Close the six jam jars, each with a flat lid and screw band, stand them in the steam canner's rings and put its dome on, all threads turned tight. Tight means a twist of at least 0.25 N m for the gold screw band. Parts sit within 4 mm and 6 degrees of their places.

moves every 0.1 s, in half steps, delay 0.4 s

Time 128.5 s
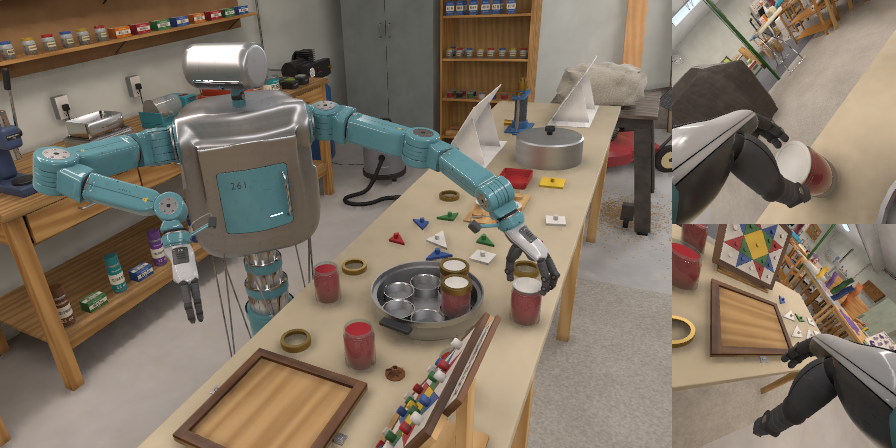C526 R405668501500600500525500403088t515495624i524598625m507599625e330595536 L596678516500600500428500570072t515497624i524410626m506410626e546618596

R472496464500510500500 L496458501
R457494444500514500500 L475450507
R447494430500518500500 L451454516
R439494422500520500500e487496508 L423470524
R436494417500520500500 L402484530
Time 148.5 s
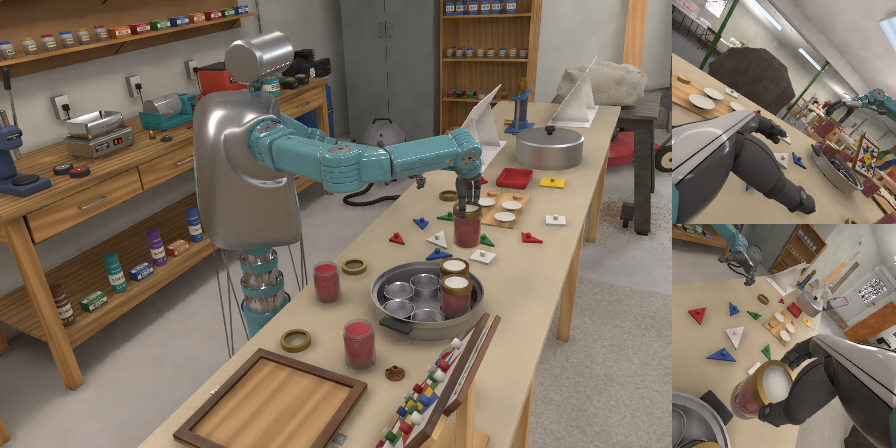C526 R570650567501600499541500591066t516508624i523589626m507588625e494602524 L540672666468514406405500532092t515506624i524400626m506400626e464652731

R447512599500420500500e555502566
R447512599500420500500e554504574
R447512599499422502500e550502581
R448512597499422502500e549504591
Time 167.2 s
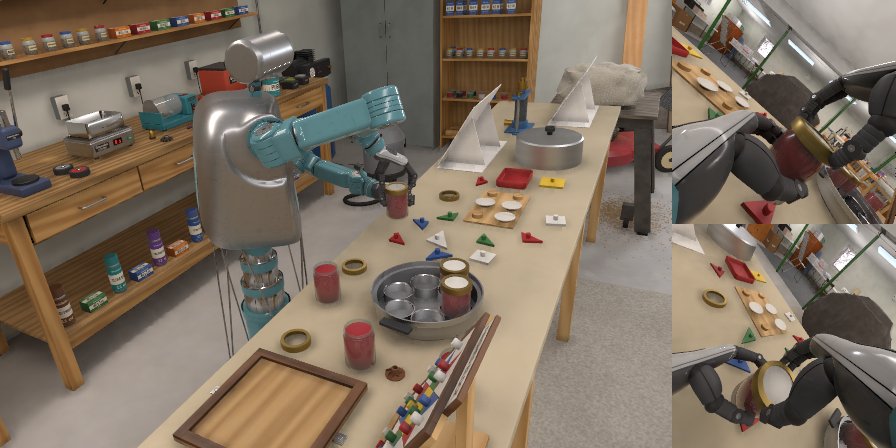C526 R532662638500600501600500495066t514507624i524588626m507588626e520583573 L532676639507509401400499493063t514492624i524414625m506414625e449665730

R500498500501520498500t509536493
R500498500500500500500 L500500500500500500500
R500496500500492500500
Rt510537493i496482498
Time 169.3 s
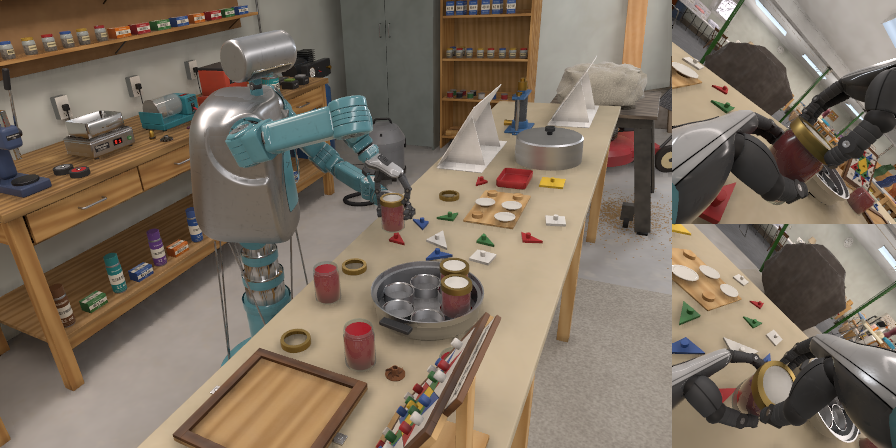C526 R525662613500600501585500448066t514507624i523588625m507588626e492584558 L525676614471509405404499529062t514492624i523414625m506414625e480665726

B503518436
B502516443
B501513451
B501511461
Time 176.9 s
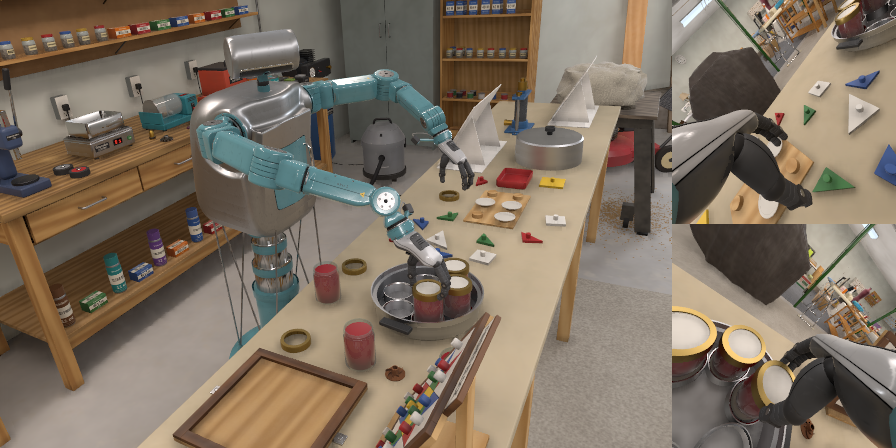C526 R537675512500600500571500430066t515508624i524588625m506588625e451606546 L581672660500600500433500575079t515500624i524406626m506406626e533605742

R500504500
R500504500
R500502500
hold
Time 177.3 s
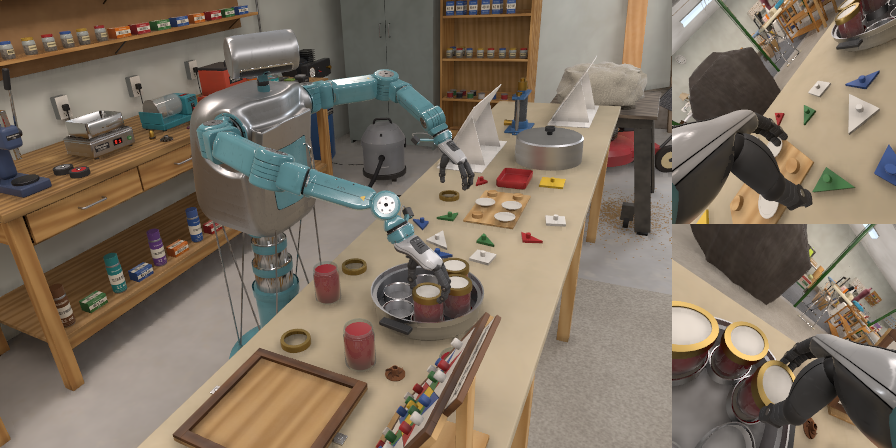C526 R537677512500600500571500430066t515508624i524588625m506588625e451607546 L581672660500600500433500575079t515500624i524406626m506406626e534605742

hold
R500502500t501519499i499491500m500491499
R500498500t500499500i500499500m500499500 L501498504500498500500t501501500i500499500m500499500
R500480500i500501500m500501500 L508498521500486500500
R497460501e492470493 L518496542500472500500
R482448511500500500500t500501500i500502500m500502500 L529496566500454500500
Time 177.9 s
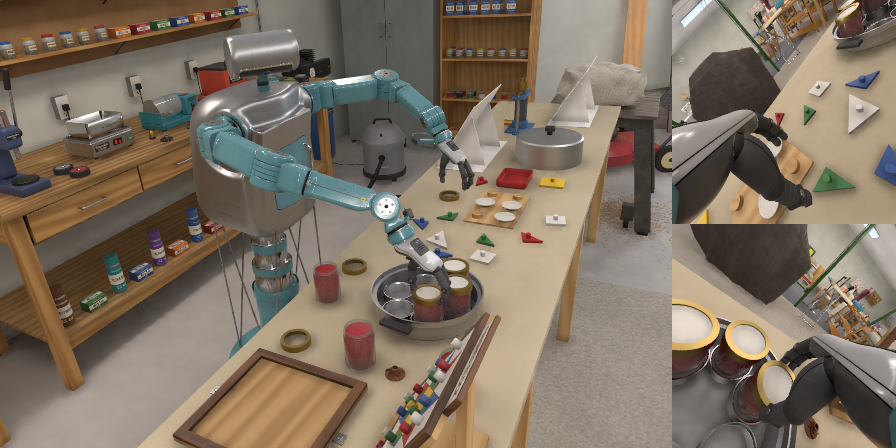C526 R537678512500600500571500430066t515508624i524588625m506588625e452608546 L581672661500600500433500575079t515500624i524406626m506406626e533605742

R462456521t500494500i500505500m500505500 L538496586500442500500
R439474533t500490500i500510500m500510500 L541496595500436500500
R419490543t500489500i500511500m500510500 L542494598500434500500e485496529
R408498550t500493500i500506500m500506500e417472465 L544492600501432498500e486494523
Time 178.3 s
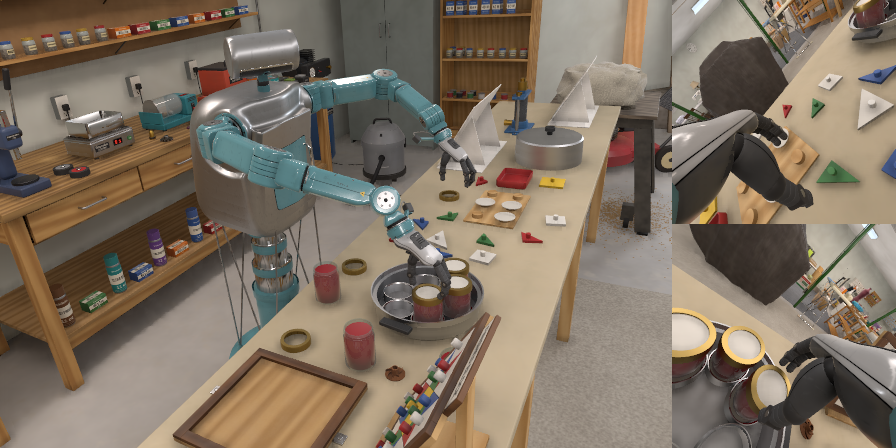C526 R537672513500600500571500430068t515506624i524589625m506589626e451605545 L584671666500600500424500565080t515501624i524406626m507405626e532605744

R408500552501500503500t500498500i500500499m500501500 L544492600501432498500e491496514
R408500552i500497500 L544494598500432500500
R408502552 L544496598502432501500
R413502548 L542494598502432501500
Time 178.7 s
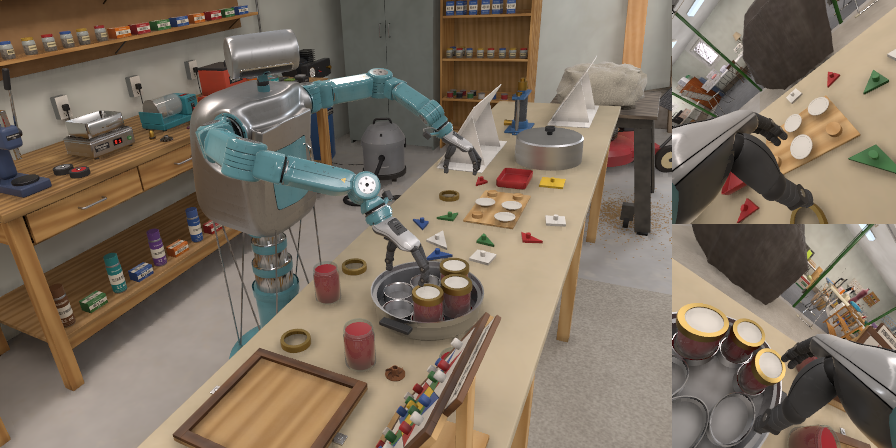C526 R523668520501600499571499430089t515496624i524601626m506599626e438597538 L592670686500600500403500524080t515501624i524406626m507405626e529605751

R421502544 L542494598500432500500
R438502535 L540496592500436500500
R457502524 L538496584503442499500e514496475
R477502512 L530496564503454499500
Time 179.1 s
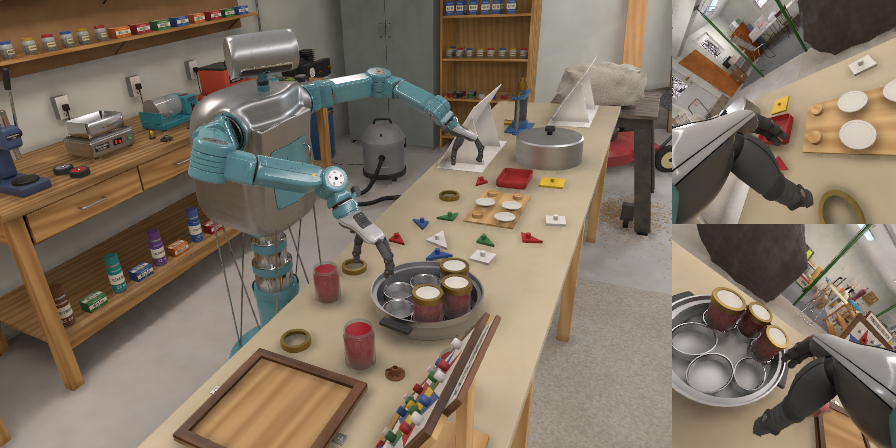C526 R504667531500600499571499430088t515495625i524598625m506599626e421595533 L602669707500600500403500474080t515501624i524406626m507405626e528605753

L521496545502468501500
L511498525500484500500
R500500500
hold
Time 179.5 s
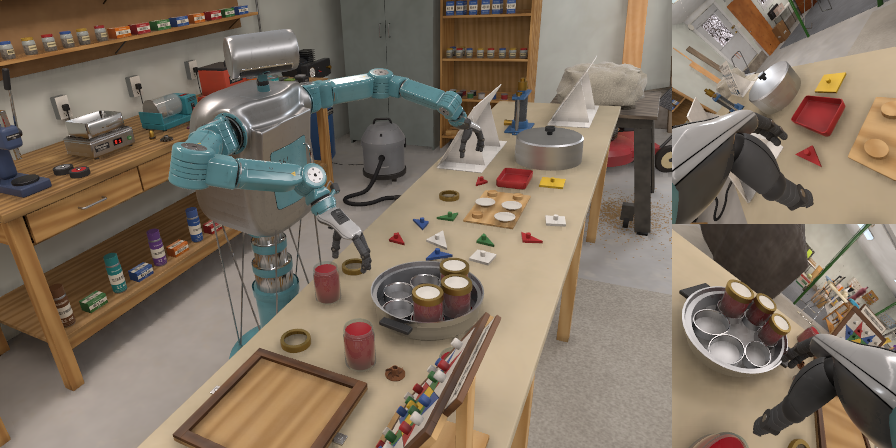C526 R493668538500600500571500430088t515495625i524598625m506599626e409597531 L610668727500600500426500433080t515501624i524406626m507405626e530605749

hold
hold
B501500495
B504500482
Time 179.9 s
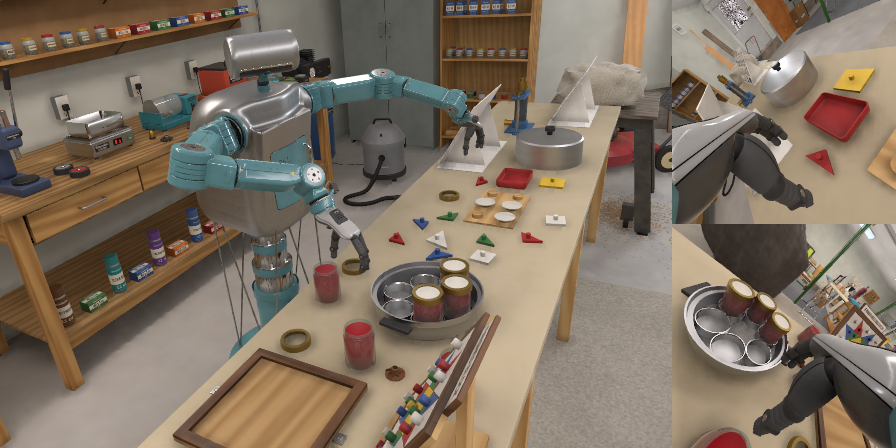C526 R492668538500600500571500430088t515495625i524598625m506599626e409597531 L612668730500600499431500427080t515501624i524406626m507405626e531605747

B509501465
B513501450
B515501441
B515501439
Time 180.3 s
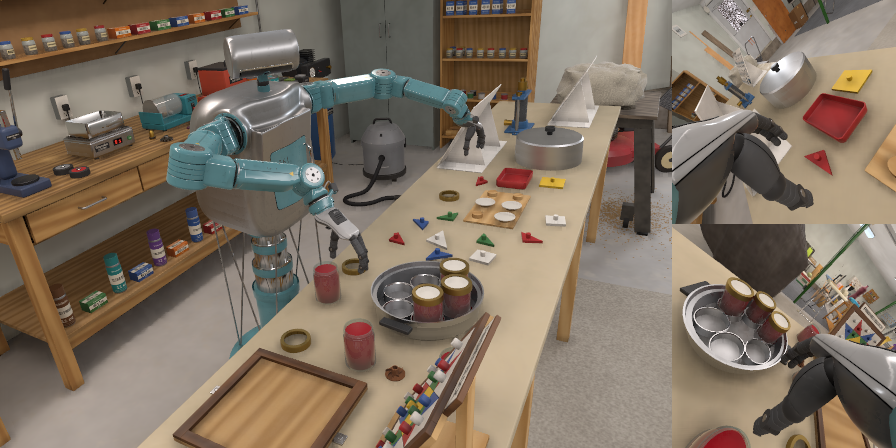C526 R490667536500600500570500428088t515495625i524598625m506599626e406597531 L614668726500600499430500429080t515501624i524406626m507405626e533605745

B513501444
B510501455
B507500471
B503500488
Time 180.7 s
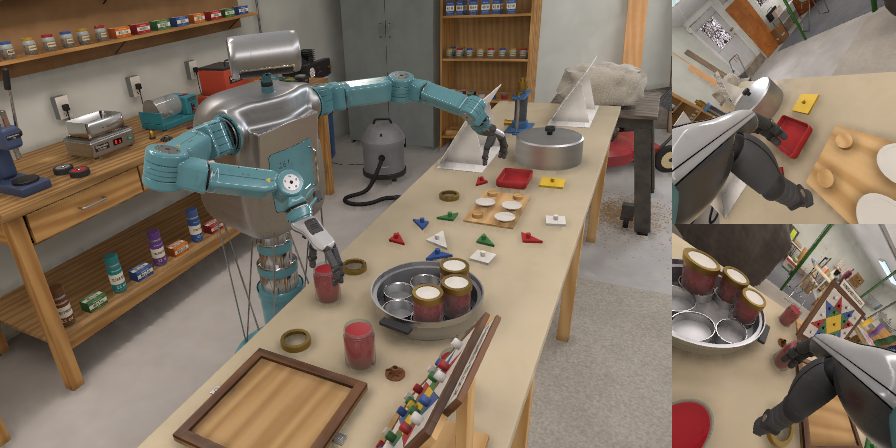C526 R475668525500600500558500419088t515495625i524598625m506599626e394597532 L625668694500600500420500440080t515501624i524406626m507405626e546605728

hold
hold
hold
hold
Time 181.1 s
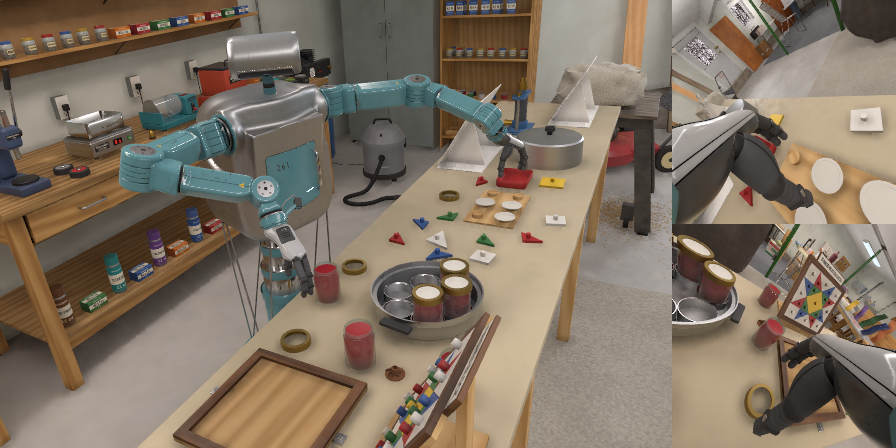C526 R461668518500600500548500412088t515495625i524598625m506599626e380597535 L630668668500600500413500450080t515501624i524406626m507405626e557605708

hold
hold
L500502500
L499518502
